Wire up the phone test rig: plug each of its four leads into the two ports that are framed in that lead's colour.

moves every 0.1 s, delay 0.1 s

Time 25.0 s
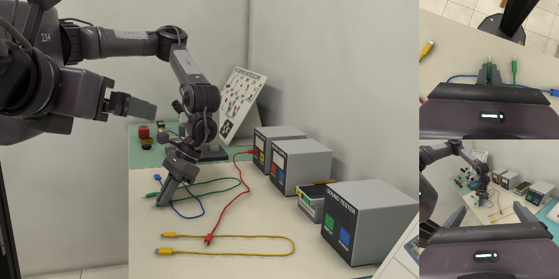C518 R469526367531534589593507465110e373528310 L468608453453585475453500588009e467512527

hold
L500493500
L501484500500499500500
L506475498500493500500
L511471495500486500500
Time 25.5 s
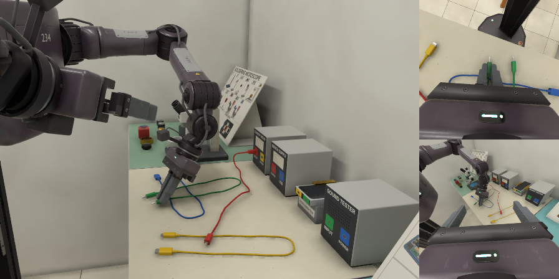C518 R469526366531534589593507465110e373528310 L469604452454585474451500587009e466509530

L515474494500479500500
L515482494500475500500
L516487493499473500500
L517490492499472500500
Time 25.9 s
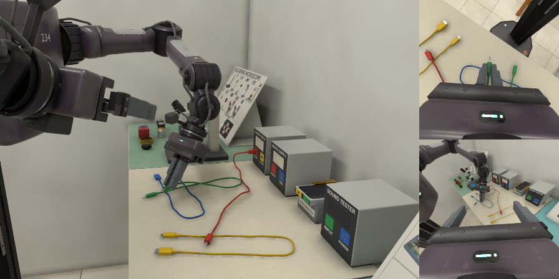C518 R469526366531534589593507465110e373528310 L475595450463585463429499570009e462509536

L518492493500472500500
L518493493500473500500
L519494493500473500500
L519496493500472500500
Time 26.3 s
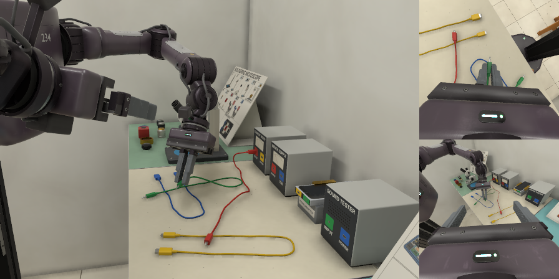C518 R469526367531534589593507465110e373528310 L483591446482585451406500534009e457512542

L519496493499472499500e496502505
L519497493500473499500
L519498493500473500500
L519499493500473500500
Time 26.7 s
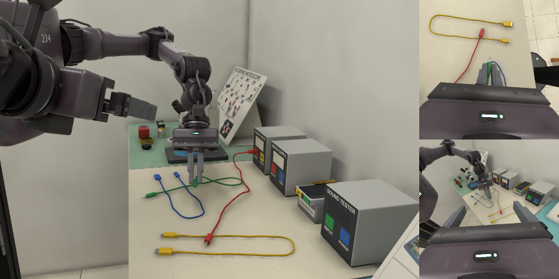C518 R469526367531534589593507465110e373528309 L492589443504585447400500492009e455513544

L519499494500472500500
L519499494500472500500
L519500494500473499500
L520501494500473499500
